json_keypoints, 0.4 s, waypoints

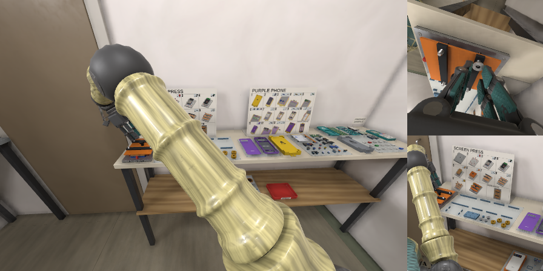R 886 -112 74, -22 -37 -90, 85 -52 1, 21. Base. Head -35 28. Camera 125 -52 432, 72 -50 -48, -57 -82 0
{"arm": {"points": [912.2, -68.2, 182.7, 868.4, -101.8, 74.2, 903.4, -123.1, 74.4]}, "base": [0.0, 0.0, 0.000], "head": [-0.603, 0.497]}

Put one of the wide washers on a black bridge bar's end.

{"arm": {"points": [911.9, -67.7, 178.5, 870.7, -102.8, 70.0, 900.4, -120.9, 70.2]}, "base": [-0.1, 0.0, 0.000]}
